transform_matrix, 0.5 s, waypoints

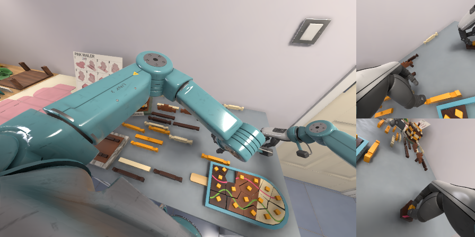R 626 -140 36, 0 0 -100, 37 93 0, 2, tips 15 35 124, 16 60 126, 7 44 70. L 443 43 124, 1 0 -100, -83 -55 -1, 18, tips 15 -23 124, 16 -70 125, 7 -44 72. Base. Head 32 46. Camera 141 42 551, 59 37 -72, 53 -85 0
right matrix: -0.929 0.371 0.001 0.626 0.371 0.929 0.001 -0.140 -0.001 0.001 -1.000 0.036; gripper: 0.002; thumb: 0.015 0.035 0.124; index: 0.016 0.060 0.126; middle: 0.007 0.044 0.070
left matrix: 0.553 -0.833 0.007 0.443 -0.833 -0.553 0.004 0.043 0.000 -0.008 -1.000 0.124; gripper: 0.018; thumb: 0.015 -0.023 0.124; index: 0.016 -0.070 0.125; middle: 0.007 -0.044 0.072
base: 0.000 0.000 0.000
head: 0.558 0.807

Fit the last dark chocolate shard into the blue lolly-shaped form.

right matrix: -0.858 0.513 -0.002 0.595 0.513 0.858 -0.004 -0.127 0.000 -0.004 -1.000 0.078; gripper: 0.000; thumb: 0.016 0.040 0.123; index: 0.017 0.055 0.124
left matrix: 0.287 -0.958 0.002 0.475 -0.958 -0.287 0.000 0.115 0.000 -0.002 -1.000 0.144; gripper: 0.019; thumb: 0.016 -0.024 0.124; index: 0.015 -0.069 0.125; middle: 0.007 -0.044 0.075
